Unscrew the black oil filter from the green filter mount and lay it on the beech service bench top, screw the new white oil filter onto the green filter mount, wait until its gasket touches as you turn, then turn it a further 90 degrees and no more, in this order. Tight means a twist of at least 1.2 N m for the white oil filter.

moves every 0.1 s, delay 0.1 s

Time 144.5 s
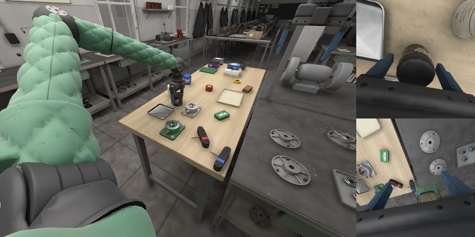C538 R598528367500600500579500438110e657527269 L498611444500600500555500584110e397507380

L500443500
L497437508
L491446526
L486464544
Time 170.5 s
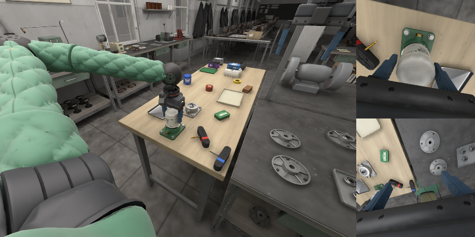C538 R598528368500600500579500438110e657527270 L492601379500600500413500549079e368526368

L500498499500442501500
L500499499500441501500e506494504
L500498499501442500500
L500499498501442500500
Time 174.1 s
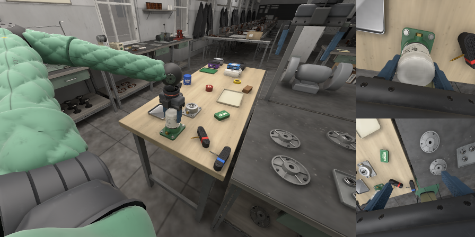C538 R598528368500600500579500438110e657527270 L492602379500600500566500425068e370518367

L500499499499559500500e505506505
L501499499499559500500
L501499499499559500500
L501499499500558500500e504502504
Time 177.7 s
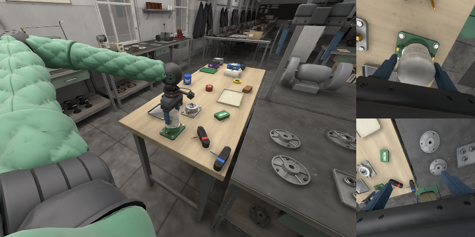C538 R598528368500600500579500438110e657527270 L492602379500600500470500405079e369522367

L500498499501442500500e506491502
L499498499500442500500
L500498499500443500500
L500498499500441500500e507490502
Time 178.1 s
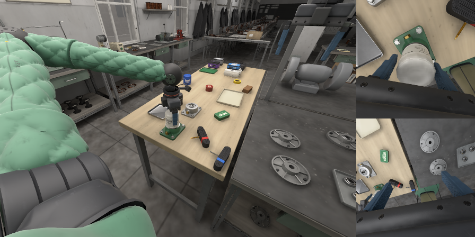C538 R598528368500600500579500438110e657527270 L492602379500600500550500414079e370519367

L500498498501441500500
L499499498501442500500
L500498498500442500500e506491502
L500498499500441500500
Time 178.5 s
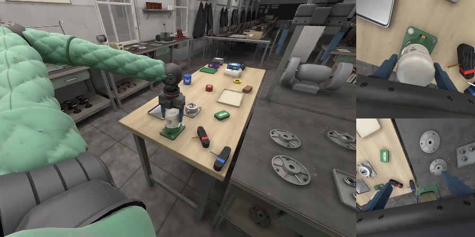C538 R598528368500600500579500438110e657527270 L492602379499600500595501469079e370517366

L500498499500441500500
L500498499501442500500e507491502
L500498498501442500500
L500499498501442500500
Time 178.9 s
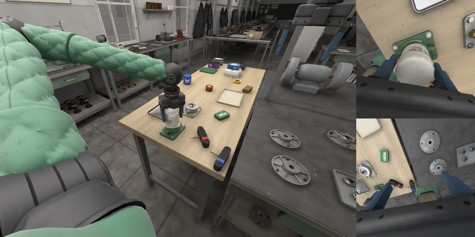C538 R598528368500600500579500438110e657527270 L492602379499600500580501560079e371513366

L500498499501442500500
L500498499501446500460
L499498499500466500460e505495502
L500498498500492499460
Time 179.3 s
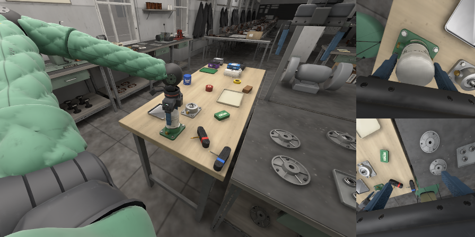C538 R598528368500600500579500438110e657527270 L492602379499600500523500597068e373508365

L500498499500522499460
L500499499500545500490
L500499499500556500490
L500499499499559500490e501512506
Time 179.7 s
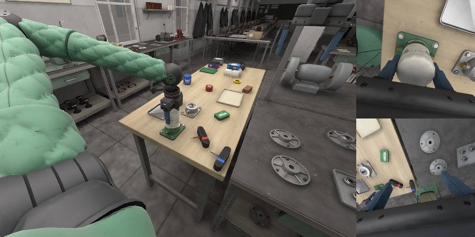C538 R598528368500600500579500438110e657527270 L492602379499600500568500574068e372511365

L500499499499559500500
L500499499499558500500
L500499499499558500500
L500499499499559501500e502505505
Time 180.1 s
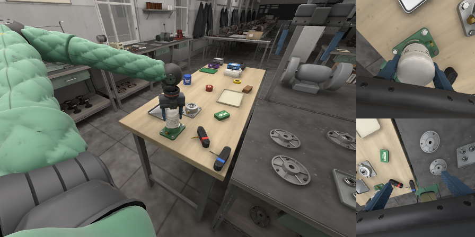C538 R598528368500600500579500438110e657527270 L492602379500600501600500509068e371515366

L500499499499559501500
L500499499499558501500
L500499499500558501500
L500499499500559501500e504503505
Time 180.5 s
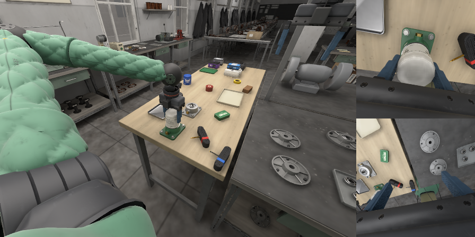C538 R598528368500600500579500438110e657527270 L492602379500600500574500433068e370518366

L500499499500559501500
L500499499500559501500
L500499499500560501500e505501505
L500498498500482500500
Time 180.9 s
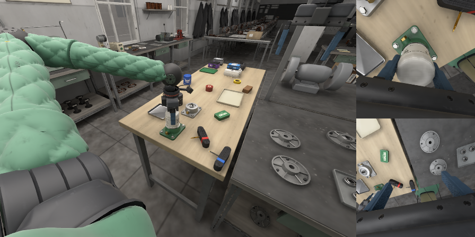C538 R598528368500600500579500438110e657527270 L492602379499600500491500400068e369521367

hold
hold
hold
hold
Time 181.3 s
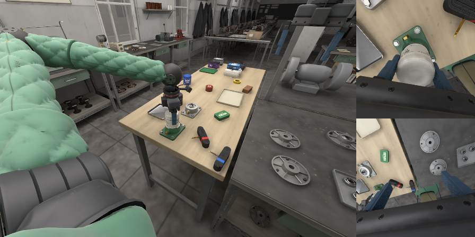C538 R598528368500600500579500438110e657527270 L492602379500600500525500403068e369520367

L499498498500501500500
L499498498500505500500
L499498498500507500500
L500498499500508500500
L500498499500507500500
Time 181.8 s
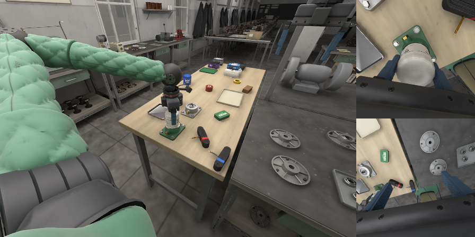C538 R598528368500600500579500438110e657527270 L492602379500600500520500402068e369521367

hold
L500498499500504500500
hold
hold
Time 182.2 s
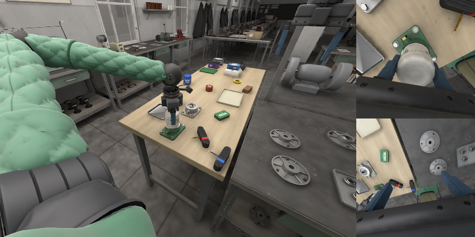C538 R598528368500600500579500438110e657527270 L492602379500600500516500401068e369521367

L500498498500525500500
L500498498500548500500
L500498498500560500500e503505504
L500498498500560500500
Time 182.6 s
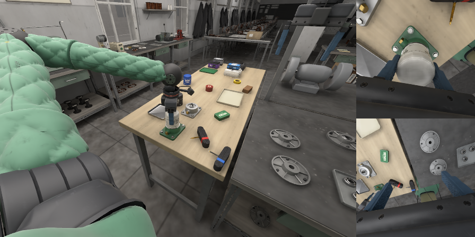C538 R598528368500600500579500438110e657527270 L492602379499600500475500403068e369522367

L500499499500561500500
L500499499500560500500
L500499498500560500500e504503504
L500498498500561500500
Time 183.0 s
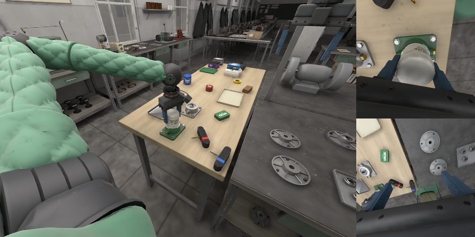C538 R598528368500600500579500438110e657527270 L492602379500600500412500453068e369524367

L499498499500562500500
L500498499500562500500
L500498499500561500500e503502503
L500499498500561500500
